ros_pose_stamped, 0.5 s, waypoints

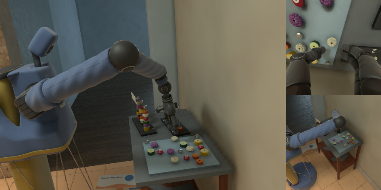R 789 -99 97, 14 2 -99, -16 99 0, 47, tips 0 -36 177, 15 34 179, -15 34 178. Base. Camera 555 -1371 736, 5 95 -31, 99 -8 -9
pose: {position: {x: 0.7892, y: -0.0986, z: 0.0970}, orientation: {x: -0.079, y: 0.994, z: 0.003, w: 0.071}}
gripper: {position: 0.0475}
thumb: {thumb_x: 0.0000, thumb_y: -0.0357, thumb_z: 0.1766}
index: {index_x: 0.0152, index_y: 0.0343, index_z: 0.1785}
middle: {middle_x: -0.0152, middle_y: 0.0342, middle_z: 0.1780}
base: {forward: 0.0000, left: 0.0000, turn_left: 0.000}

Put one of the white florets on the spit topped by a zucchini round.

pose: {position: {x: 0.7905, y: -0.1091, z: 0.0913}, orientation: {x: -0.079, y: 0.994, z: 0.000, w: 0.071}}
thumb: {thumb_x: 0.0000, thumb_y: -0.0347, thumb_z: 0.1765}
index: {index_x: 0.0152, index_y: 0.0337, index_z: 0.1785}
middle: {middle_x: -0.0152, middle_y: 0.0338, middle_z: 0.1779}
